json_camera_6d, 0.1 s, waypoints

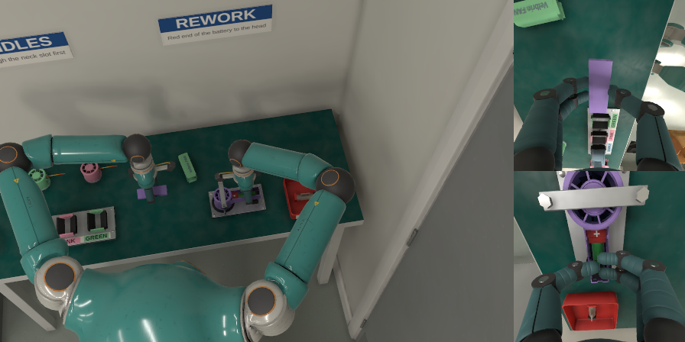R -30 64 1781, 5 47 88, -17 -86 48, 0, tips 0 -8 129, 12 6 130, -12 6 131. L -302 58 1700, 0 50 87, 17 86 -49, 22, tips 0 19 144, 12 -20 145, -12 -20 145. Base. Camera 2429, 0 -49 -87
{"right": {"position": [-0.030, 0.064, 1.781], "rotation": [-0.984, 0.172, -0.042, -0.171, -0.863, 0.475], "gripper": 0.000, "thumb": [0.000, -0.008, 0.129], "index": [0.012, 0.006, 0.130], "middle": [-0.012, 0.006, 0.131]}, "left": {"position": [-0.302, 0.058, 1.700], "rotation": [0.985, -0.152, 0.081, 0.172, 0.855, -0.489], "gripper": 0.022, "thumb": [0.000, 0.019, 0.144], "index": [0.012, -0.020, 0.145], "middle": [-0.012, -0.020, 0.145]}, "base": [0.000, 0.000, 0.000]}

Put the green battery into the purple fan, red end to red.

{"right": {"position": [-0.031, 0.070, 1.790], "rotation": [-0.985, 0.167, -0.050, -0.170, -0.858, 0.484], "gripper": 0.000, "thumb": [0.000, 0.012, 0.111], "index": [0.012, -0.013, 0.117], "middle": [-0.012, -0.013, 0.117]}, "left": {"position": [-0.301, 0.058, 1.700], "rotation": [0.987, -0.144, 0.077, 0.163, 0.856, -0.490], "gripper": 0.007, "thumb": [0.000, -0.015, 0.126], "index": [0.012, 0.012, 0.128], "middle": [-0.012, 0.012, 0.128]}, "base": [0.000, 0.000, 0.000]}
